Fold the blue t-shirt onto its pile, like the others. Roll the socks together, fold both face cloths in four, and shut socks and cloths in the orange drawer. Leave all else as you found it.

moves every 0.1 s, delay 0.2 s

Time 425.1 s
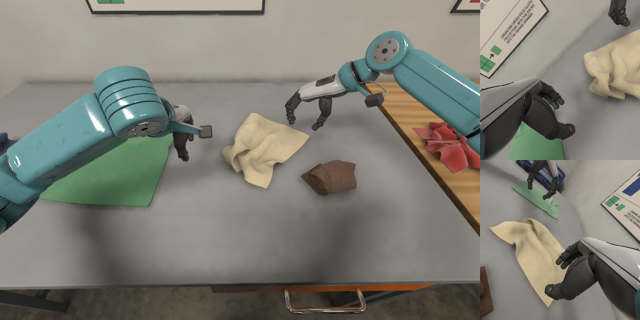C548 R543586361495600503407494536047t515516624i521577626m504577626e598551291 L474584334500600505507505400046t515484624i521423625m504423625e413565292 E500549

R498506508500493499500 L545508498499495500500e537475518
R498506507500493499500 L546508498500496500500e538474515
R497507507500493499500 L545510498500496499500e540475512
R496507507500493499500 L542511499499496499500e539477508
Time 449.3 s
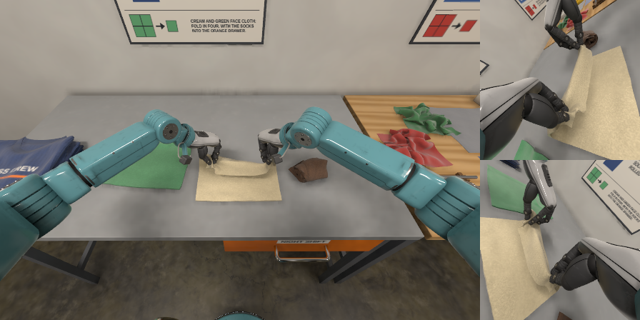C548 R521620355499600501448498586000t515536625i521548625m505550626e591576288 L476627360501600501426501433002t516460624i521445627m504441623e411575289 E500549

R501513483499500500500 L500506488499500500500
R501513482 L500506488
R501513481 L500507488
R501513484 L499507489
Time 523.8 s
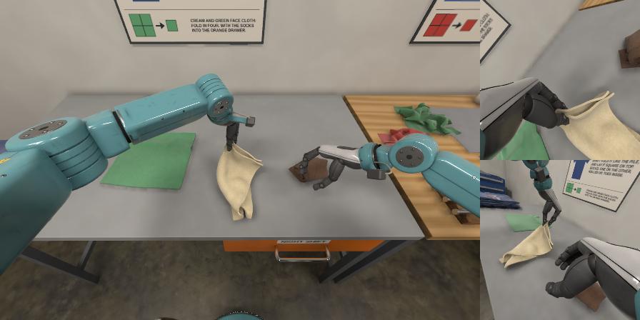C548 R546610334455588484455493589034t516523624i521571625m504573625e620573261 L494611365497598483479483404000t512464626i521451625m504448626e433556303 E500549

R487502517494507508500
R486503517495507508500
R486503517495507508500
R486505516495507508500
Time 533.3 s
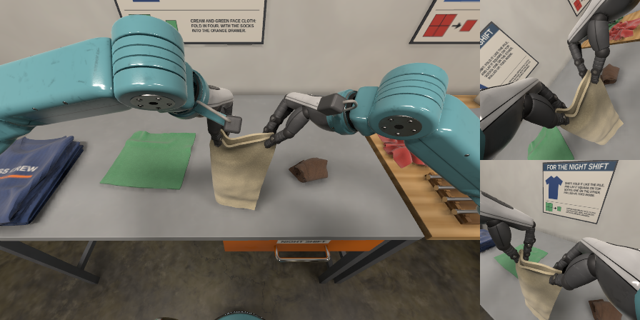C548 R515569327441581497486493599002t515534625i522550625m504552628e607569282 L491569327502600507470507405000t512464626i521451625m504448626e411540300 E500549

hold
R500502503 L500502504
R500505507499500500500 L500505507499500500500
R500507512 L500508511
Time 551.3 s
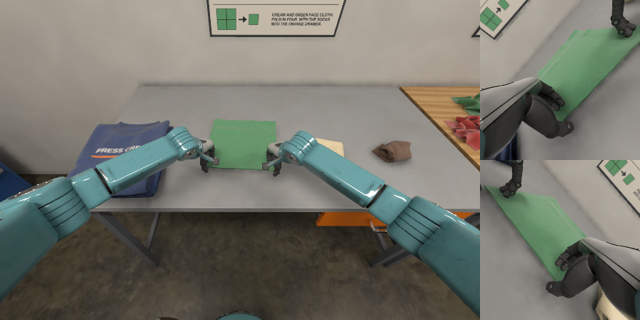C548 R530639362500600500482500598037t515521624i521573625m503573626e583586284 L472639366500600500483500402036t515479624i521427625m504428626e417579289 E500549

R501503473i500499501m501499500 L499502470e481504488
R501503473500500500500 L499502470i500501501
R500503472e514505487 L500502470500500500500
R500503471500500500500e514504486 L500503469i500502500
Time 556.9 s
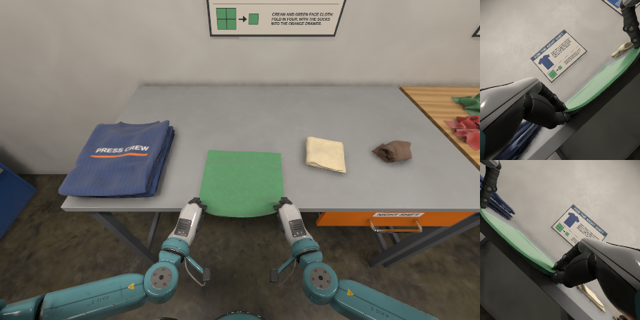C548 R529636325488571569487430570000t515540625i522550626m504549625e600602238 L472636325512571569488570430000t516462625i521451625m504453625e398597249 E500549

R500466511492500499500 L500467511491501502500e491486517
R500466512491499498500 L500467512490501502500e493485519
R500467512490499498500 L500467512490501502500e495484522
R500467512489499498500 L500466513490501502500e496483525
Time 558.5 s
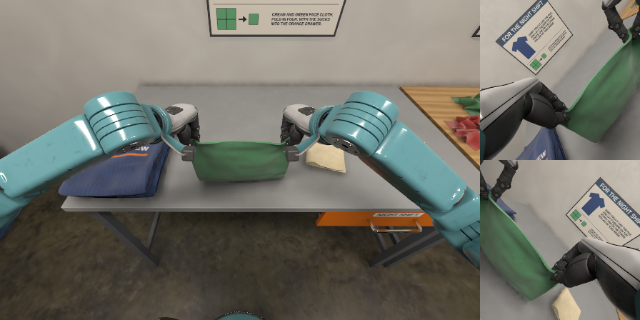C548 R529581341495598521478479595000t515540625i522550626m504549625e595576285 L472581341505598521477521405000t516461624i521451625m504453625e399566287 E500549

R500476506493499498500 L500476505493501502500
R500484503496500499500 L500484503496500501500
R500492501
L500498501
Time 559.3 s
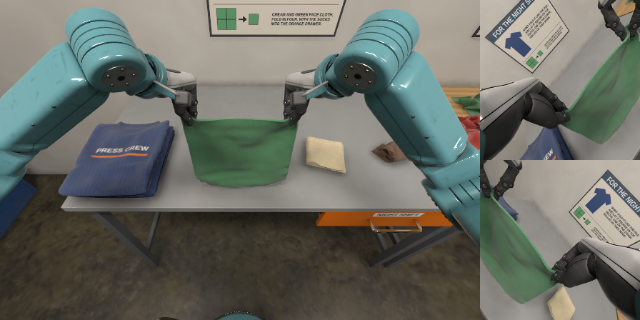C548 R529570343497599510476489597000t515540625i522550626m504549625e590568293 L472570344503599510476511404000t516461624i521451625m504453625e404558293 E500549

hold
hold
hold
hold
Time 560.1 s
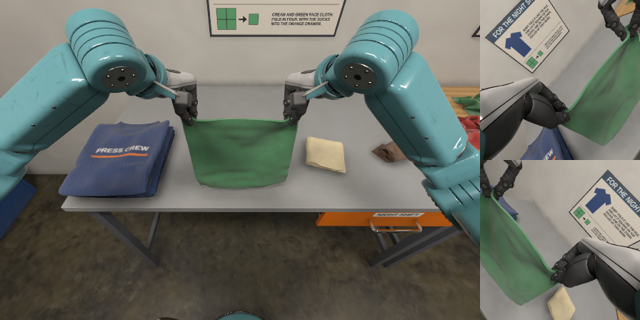C548 R529570343497599510476489597000t515540625i522550626m504549625e590568293 L472570344503599510476511404000t516461624i521451625m504453625e403558293 E500549

hold
hold
hold
hold
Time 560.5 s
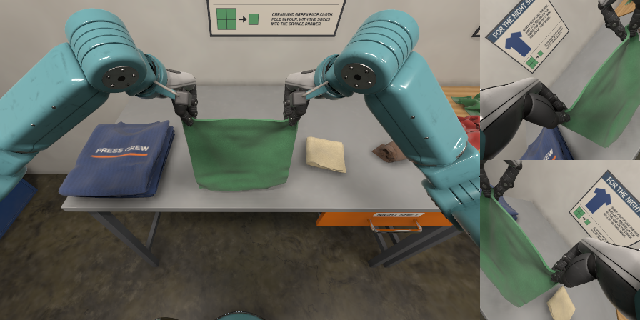C548 R529570343497599510476489597000t515540625i522550626m504549625e590568293 L472570344503599510476511404000t516461624i521451625m504453625e403558293 E500549

hold
hold
hold
hold
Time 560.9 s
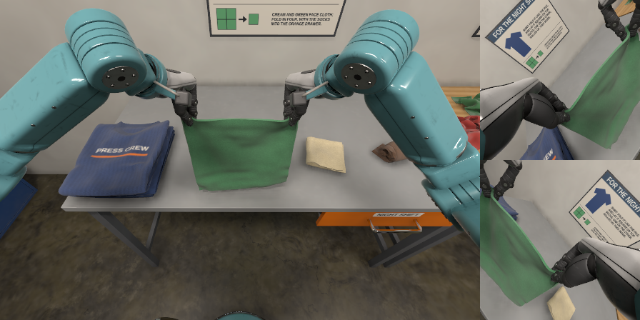C548 R529570343497599511476489597000t515540625i522550626m504549625e590568293 L472570344503599510476511404000t516461624i521451625m504453625e403558293 E500549

hold
hold
R500502505499500499500 L500502504499500500500
R500503510 L500503509
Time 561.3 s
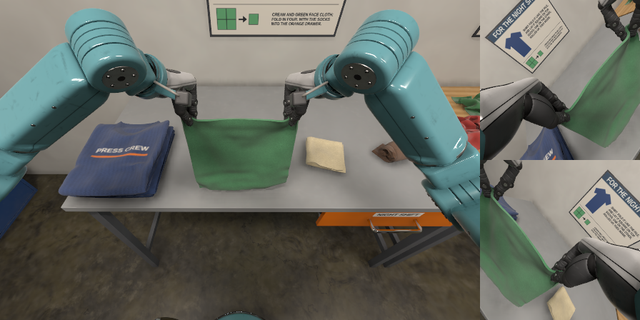C548 R529570343497599511476489597000t515540625i522550626m504549625e590568293 L472570344503599510476511404000t516461624i521451625m504453625e403558293 E500549

R500505514498500500500 L500505514498500501500
R500505517498500500500 L500505518497500501500
R500506519498500499500 L500506519
R500506519498500499500 L500507519498500501500
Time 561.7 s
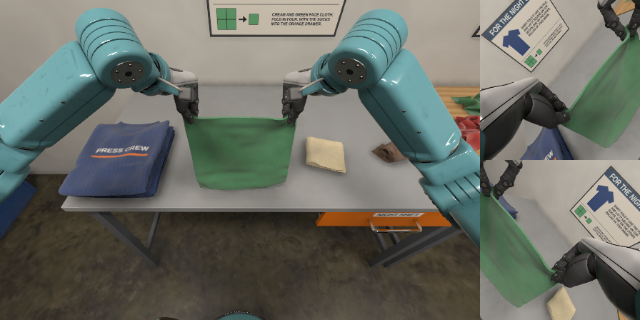C548 R529572349498600508476492597000t515540625i522550626m504549625e589567294 L472572349502600507476508403000t516461624i521451625m504453625e406558294 E500549

R500506519498501500500 L500507519498499501500
R501507519498502500500 L500506519498498500500
R501507519498502499500 L500506518498498500500
R500507518498501499500 L500507518498499501500
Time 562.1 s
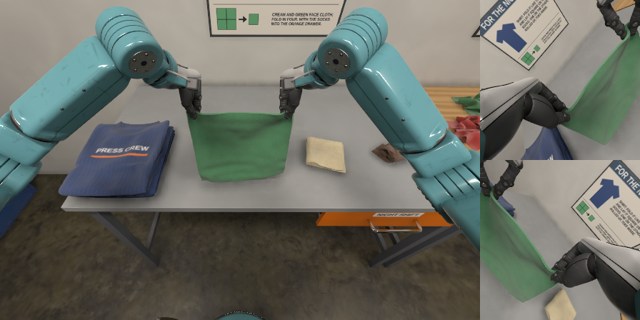C548 R529574356499600505477495597000t515540625i522550626m504549625e587566295 L472574356501600505477505403000t516461624i521451625m504453625e408558296 E500549

R500508517498501500500 L500508518498499501500
R500509517498501500500 L500509517498499500500
R500510517 L500510516498499500500
R500511516499500499500 L500511516498500501500
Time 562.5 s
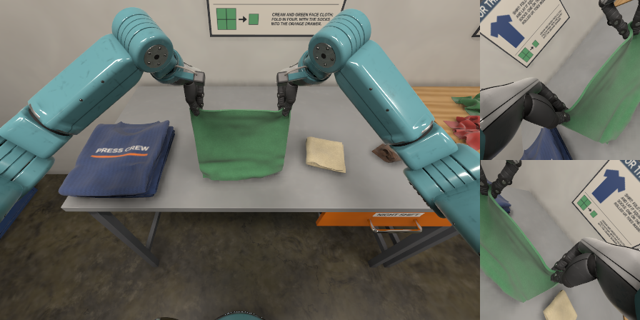C548 R529578364499600500479499598000t515540625i522550626m504549625e582565298 L472578364500600501479501402000t516461624i521451625m504453625e413557298 E500549

R500512515498500499500 L500512516498500501500
R500513515498500499500 L500513515498500501500
R500514515498500499500 L500514515
R500514514498500500500 L500514514498500500500
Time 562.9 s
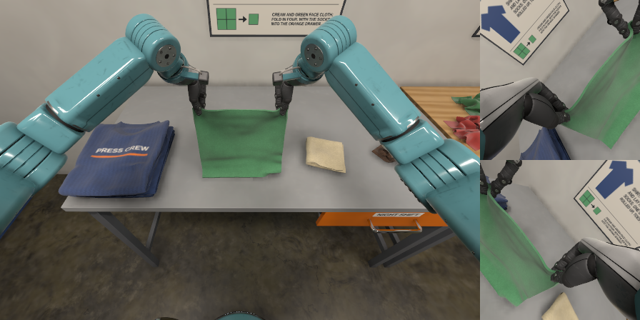C548 R529583371501600498479502598000t515540625i522550626m504549625e579564299 L472583371499600497479497402000t516461624i521451625m504453625e418557300 E500549

R500514513498500500500 L500514513498500500500
R500514513 L500514513
R500514513 L500514513499500501500
R500515512500500500500 L500515512
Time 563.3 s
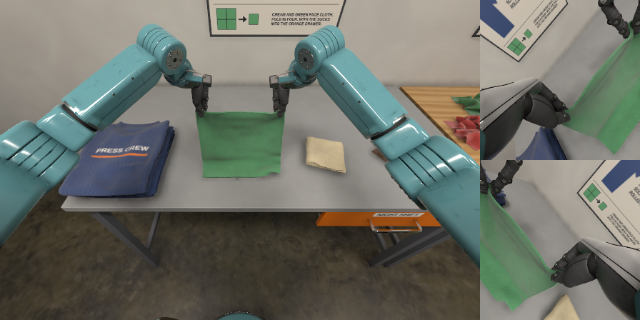C548 R529589377501600495479506598000t515540625i522550626m504549625e575563300 L472589377499600495479495402000t517461624i521451625m504453625e422557301 E500549

R501515512499500500500 L500515512
R501515511 L500516511
R500516511 L500516511
R500517510 L500516510500500500500
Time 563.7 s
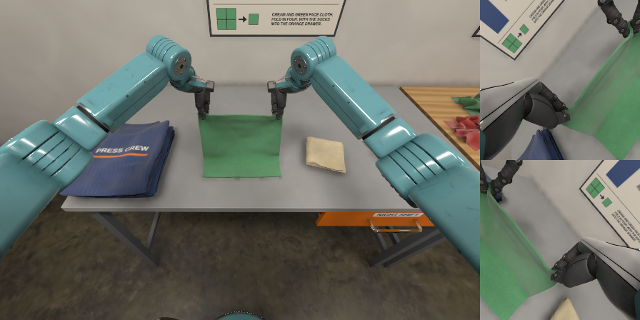C548 R529595382501600493479507598000t515540625i522550626m504549625e571563301 L472596382498600494479494402000t517461624i521451625m504453625e427558302 E500549

R500513508500500499500 L500513508
R500509505 L500509505
R500504503 L500505502
R500502501 L499502501
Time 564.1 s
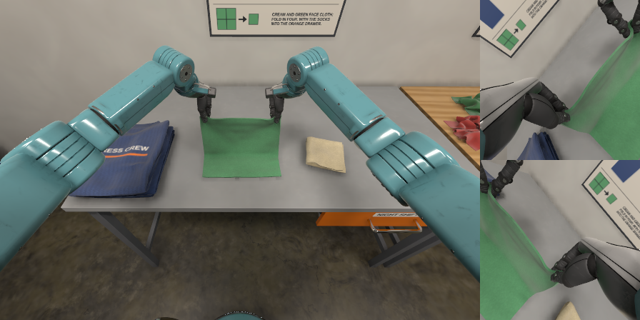C548 R529601385502600493479507598000t515540625i522550626m504549625e567563301 L472601385499600494479493402000t517461624i521451625m504453625e431559302 E500549

L500500500499500500500
hold
hold
hold
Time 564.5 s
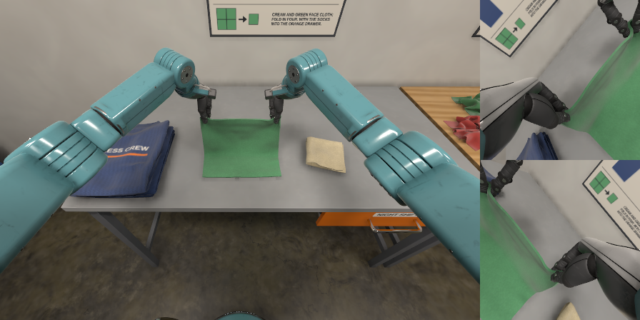C548 R529602385502600493479507598000t515540625i522550626m504549625e567563302 L472602385499600493479493402000t517461624i521451625m504453625e432558302 E500549

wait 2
R501505503501500501500 L500505502501500500500
R501511505502500501500 L500511503503500500500
R501516505503500501500 L501516503504500499500
R502517504505500501500 L500517502505500499500
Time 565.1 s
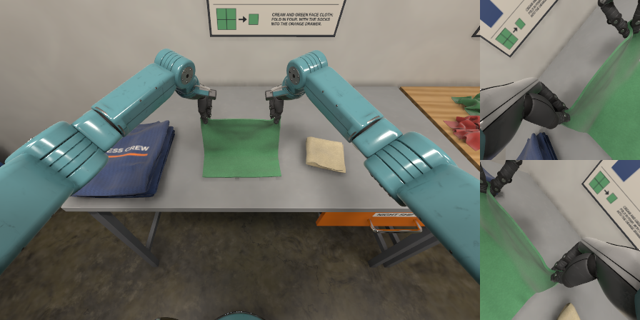C548 R529604387501600495479505598000t515540625i522550626m504549625e567563301 L472604386499600495479495402000t517461624i521451625m504453625e432560302 E500549

R503514501507500501500 L500514499506500499500e488512494
R502510495508500501500e519518490 L500511494508500498500e481514492
R502507488510500502500e526521485 L501508488510500498500
R502506482511500503500 L500506482511500498500
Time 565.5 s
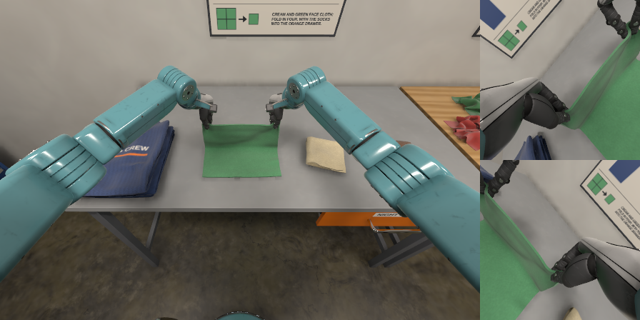C548 R530610387499600504479496598000t515540625i522550626m504549625e571569298 L473609386501600504479504402000t516461625i521451625m504453625e427565299 E500549

R502506479511500503500 L500506479511500497500
R501507480511500502500 L500507479510500497500
R501509481510500502500 L500508481510500498500
R501510481510500502500 L500510481510500498500
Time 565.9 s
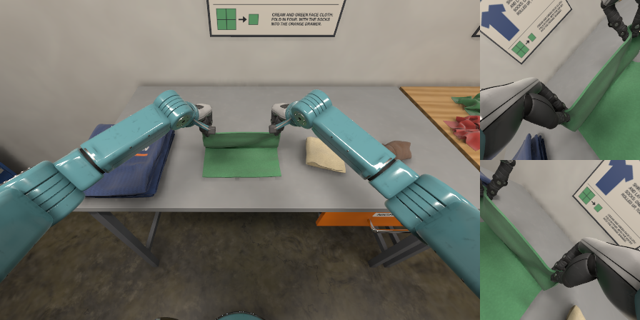C548 R530612381496598519480481596000t515540625i522550626m504549625e580578292 L473612379504598518480519404000t517461625i521451625m504453625e418572294 E500549

R501511481510500502500 L501512481511500498500
R501513482510500502500 L501513482511500497500
R501514483510500502500 L500513483510500498500
R501514484509500502500 L499514485508500498500
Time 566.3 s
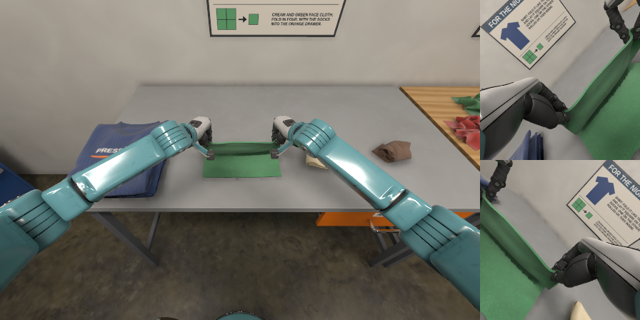C548 R530616373493594533480466592000t515540625i522550626m504549625e586587282 L473616372507594534481534408000t517462625i521451625m504453625e411581285 E500549

R500514485508500502500 L500514486508501498500
R500514487508500502500 L500515486508501498500
R500515488507500502500 L500515487507500499500
R500515489507500501500 L500515489507500499500
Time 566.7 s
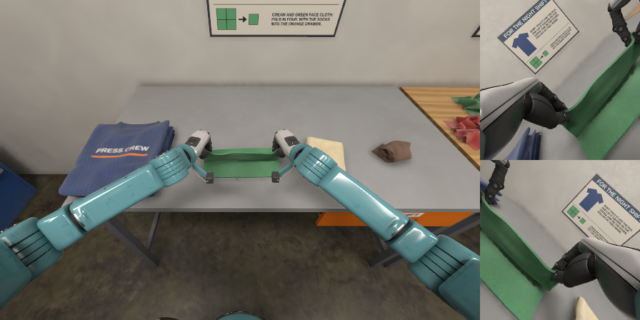C548 R531622366490588546482453586000t515540625i522551626m504549625e589596269 L474622365510588546481547414000t517462625i521452625m504453625e408590274 E500549

R500515491506500501500 L500515492506500499500e501512485
R500515493505500501500 L499515493505500499500e502510487
R500514494505500501500 L500514494505500499500e503510487
R500514494504500501500 L500514494504500499500
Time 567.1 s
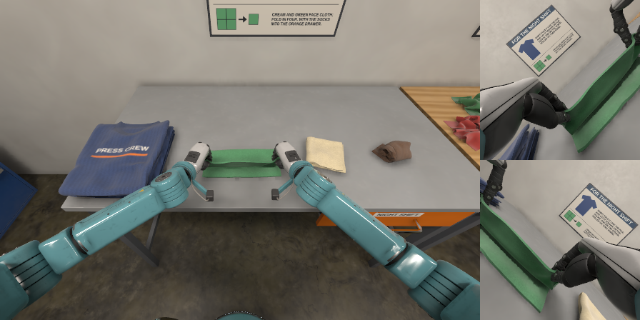C548 R531628363489583554483445582000t515540625i522551626m504549625e588601261 L473628361511584554482555418000t517462625i521452625m504453625e409595267 E500549

R500515495504500501500 L500514495504500499500
R500514496504500501500e492507489 L500514496504500499500
R500511497 L499512497503500499500
R500508498502500500500 L500508499
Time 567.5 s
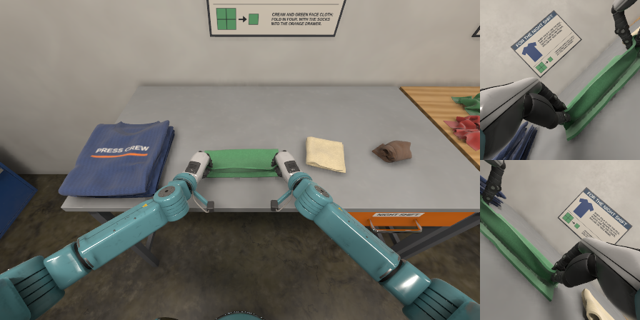C548 R531634361487580558483440579000t515540625i522551626m504549625e585604256 L474633360512580558483559421000t517462625i521452625m504453625e410598263 E500549

L500504500501500500500
hold
L500501500
L500501500
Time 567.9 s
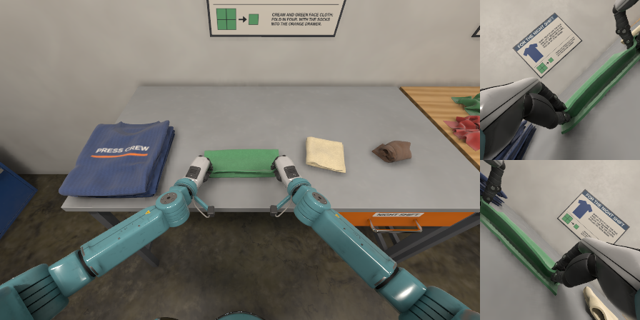C548 R531636360487579560483438577000t515540625i522551626m504549625e583606254 L474636359513579560483561423000t517462625i521452625m504453625e412601261 E500549

Rt506539478m502486492 Lt504461478i496526485m501512492
Rt504527487i497483492m501495496 Lt502473487i498515492m501504496
R500500501t501502497i499504499m501511500 L500500501t499497497i500492501m500486501
Rt500483500i499518501m500522500 Lt498515500i500479501m500478501
Rt500479500i499521499m501520500 Lt498519500i499479500m499482500
Rt501477501i498519498m501518500 L500499500t499518501i499482499m499485499
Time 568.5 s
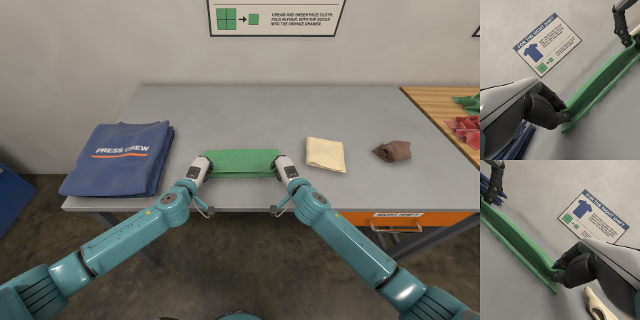C548 R531636360487579560483439577005t514539623i522558626m504559625e583606254 L473636359513579560483561423006t516463623i521443626m505441626e412601261 E500549

Rt500491500i498513497m501511500 Lt500508500i500493499m500493499
Rt500495500i498508498m501507500 Lm500496500
Rm501502500
Rt501505500i499500501
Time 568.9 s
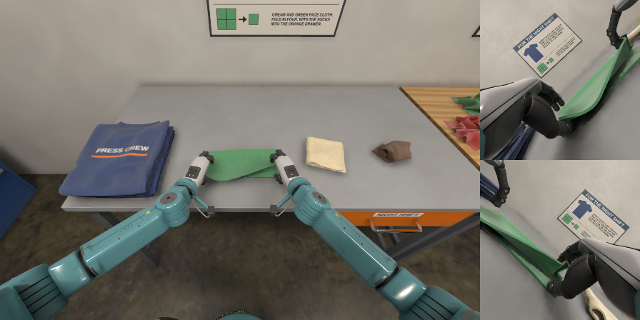C548 R531636361487579560483438577040t515522624i521577624m504577625e583606254 L473636359513579560483561423036t515478624i521427625m504428625e412601261 E500549

Rt501516498i500491501m500494500
Rt503528492i500482498m500490498
Rt503531487i499478495m500488497 Lt500503500
R500498500t499484503i500502501m500500501 L500500500t500503501
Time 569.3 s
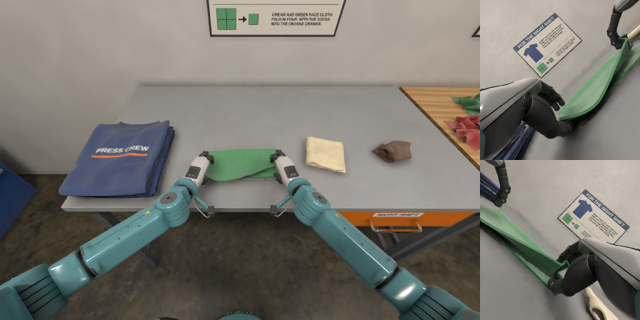C548 R531636360487579560483439577020t516537621i521571624m504573624e583606254 L473636359513579560483561423036t515478624i521427625m504427625e412601261 E500549

Rt498473507i500510503m500503503 L500499500
R500497499t498469506i500512503 L500498498
R501497497t499489502i500508502m501501501 L499498496
R501497495t500498500 L499497495
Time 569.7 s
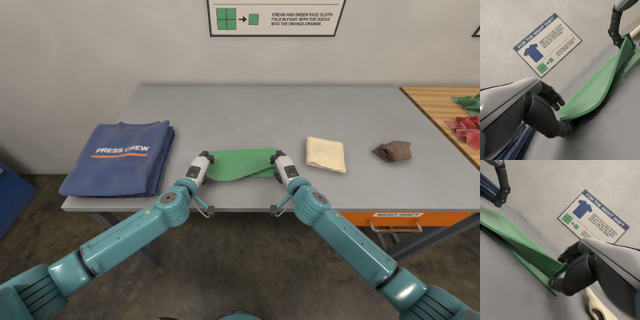C548 R531635360487579560483438577036t515522624i521572625m503574626e583606254 L473635359513579560483561423037t515480625i521427625m504427625e412601260 E500549

R501498494t500502500i500502500m501499500 L499497495
R501497494i500498499 L499497494t500499500
R502497494t500501500i500496499m500499499 L498497494
R502497494t500501500 L498496494
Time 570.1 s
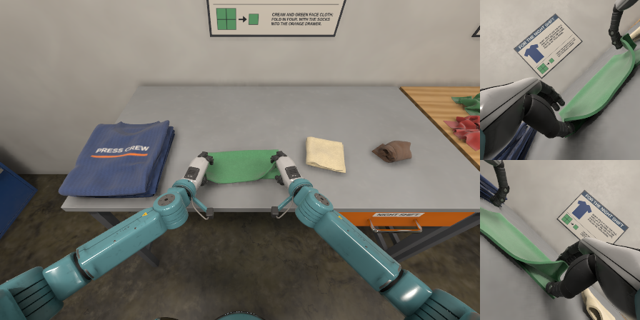C548 R531634358487579560483439577039t515520625i521576626m505573626e585606252 L473634357513579560483561423038t515481625i521427625m504427625e410601259 E500549

R502497494 L498497495
R501497495 L499497495
R500496497 L499497496
R499493498497499501500 L500494499497500499500
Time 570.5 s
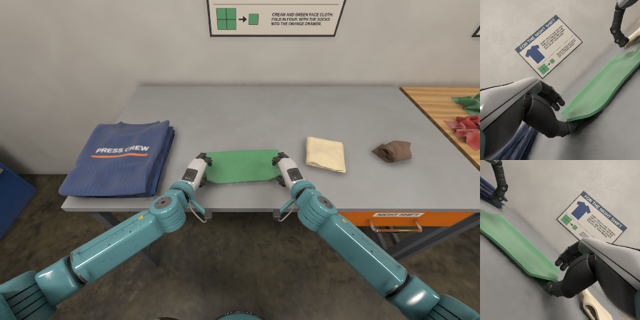C548 R532633355487579560483439577037t515521625i521573625m505572625e587606250 L472633354513579560483561423037t515480625i521427625m504427625e408600258 E500549

R498490499494497501500 L500490501494501499500
R497487500490496501500 L500486502491502499500
R495485500488495501500 L500484502488503498500
R494487500487494502500 L500487502486503498500
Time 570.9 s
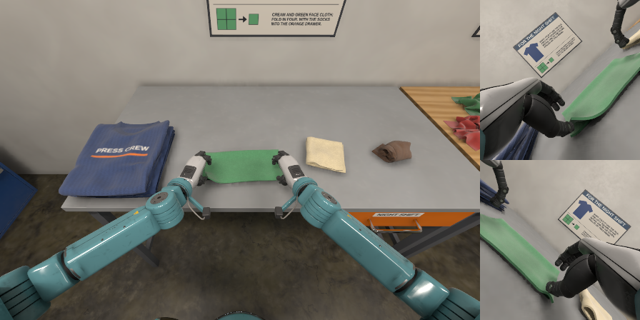C548 R531629355485583553482445581037t515521625i521573625m505572625e592602255 L472629354514583554483556419037t515480625i521427625m504427625e405597261 E500549

R493492501486494502500 L500492503486503498500
R493495503486494502500 L500496506487503498500
R493498505486494502500 L500498509487503497500
R493499507487495502500 L501498512487502496500
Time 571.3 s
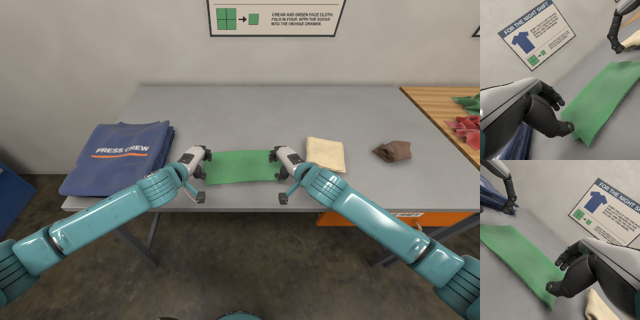C548 R528625354479591535475461589037t515521625i521573625m505572625e597594266 L472626355519591536480539410037t515480625i521427625m504427625e401589270 E500549

R493499509487495503500 L502499515486502496500e503479524
R492499511486495503500 L502499519486503497500
R492499512486495502500 L502499523487503497500
R490499513486495502500 L503500525487502496500
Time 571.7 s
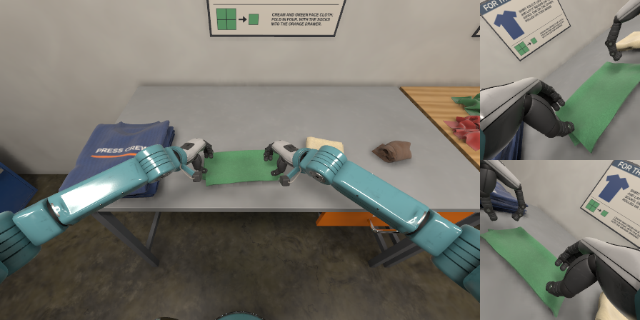C548 R525625357474595514470478593037t515521625i521573625m505572625e596586276 L473625361525596517479522405037t515480625i521427625m504427625e402581280 E500549

R490499514487495503500 L503499525487502496500
R492499513490496502500 L503499521490502497500
R495500509493497501500 L503499515493502498500
R497500504496499501500 L502500508
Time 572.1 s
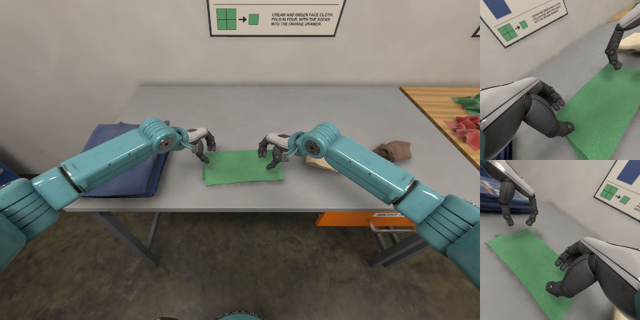C548 R521625362471595495464494593037t515521625i521573625m505572625e590580286 L474625370530596499476506403037t515480625i521427625m504427625e410574289 E500549

L500499503
hold
hold
hold
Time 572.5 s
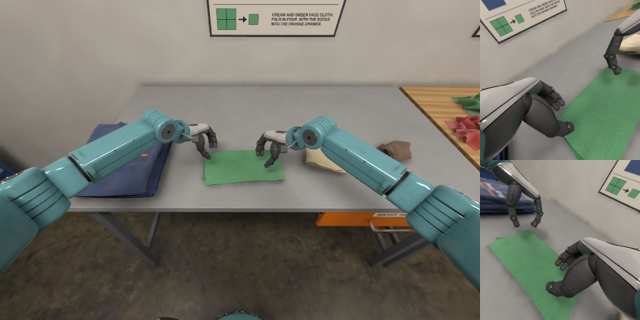C548 R520625363470595491463497593037t515521625i521573625m505572625e588579287 L475625372530595496475504403037t515480625i521427625m504427625e413573291 E500549

hold
R501500500
L500501499
hold
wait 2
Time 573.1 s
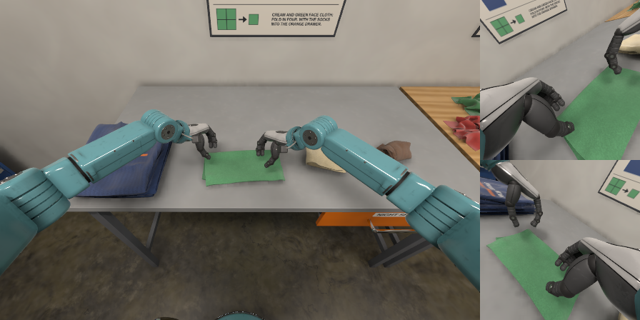C548 R520625363470595491463497593037t515521625i521573625m505572625e588579287 L475625372530595496475504403037t515480625i521427625m504427625e413573291 E500549

R505503507499501500500 L507503496498501500500
R510505514498502500500 L514506492497502500500
R513507521496503500500 L520510488496503501500
R515508525495505500500 L523512486495504502500
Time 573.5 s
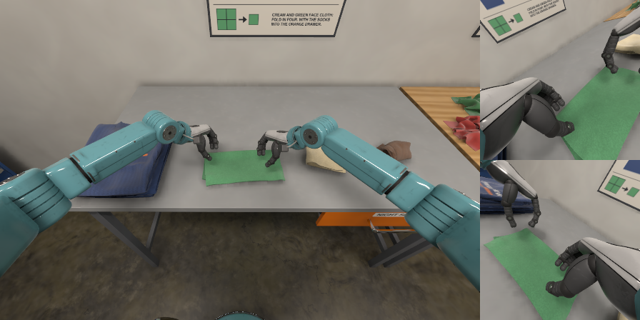C548 R522626366470595490464498593037t515521625i521573625m505572625e587579288 L478627370530595493474501403037t515480625i521427625m504427625e414574291 E500549

R514510523494505499500 L521512488495505502500
R511510518494505499500 L516511491495505502500
R506510510496504499500 L509510495496504501500
R503509504498503500500 L504509498
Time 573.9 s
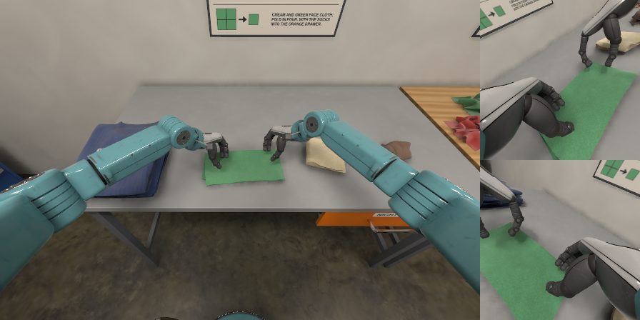C548 R528630375469594484470507595037t515521625i521573625m505572625e578575294 L486632365527595485468494406037t515480625i521427625m504427625e420575293 E500549

R501509501 L501508499499501500500
R500510500 L500508500
R500510500 L500508500
R500509501 L500507500
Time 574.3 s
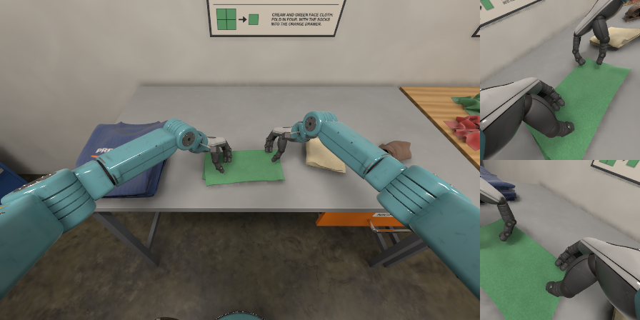C548 R528634376469593483473509596037t515521625i521573625m505572625e575575294 L487635364526595482466491406037t515480625i521427625m504427625e423576293 E500549

R500507500 L500505500
R500505500 L500504500
R501505499m499501501
hold
